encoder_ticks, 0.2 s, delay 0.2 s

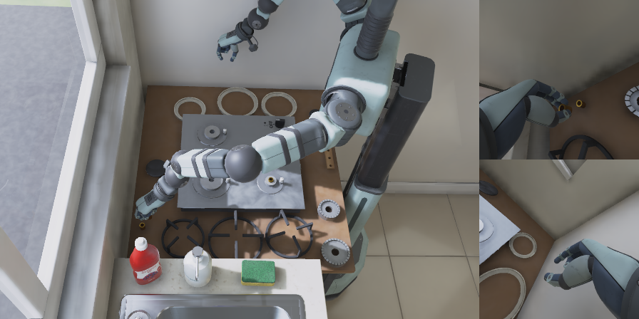R joints 142 -1 7 121 0 15 -5, 498 -138 231, -1 1 -100, 98 18 -1, 13, tips 13 21 105, 13 58 105, 5 36 62, -8 34 55. L joints 102 53 40 83 39 24 -19, 540 463 91, 0 0 -100, -75 -66 0, 9, tips 13 -29 104, 20 -49 105, 5 -52 105, -8 -36 47. Torso joints 824. Base. Camera 124 1096 1429, 13 -56 -81, -95 -31 6
3669,2035,2132,3429,2048,2221,1990,13,13,21,105,13,58,105,5,36,62,-8,34,55,3206,2654,2499,2992,2487,2319,1832,9,13,-29,104,20,-49,105,5,-52,105,-8,-36,47,824,0,0,2048

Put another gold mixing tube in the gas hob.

3669,2035,2132,3428,2049,2220,1990,13,13,21,105,13,58,105,5,36,62,-8,34,55,3244,2640,2505,3206,2452,2413,1736,0,14,-45,98,18,-43,102,5,-42,101,-8,-35,47,823,0,0,2048
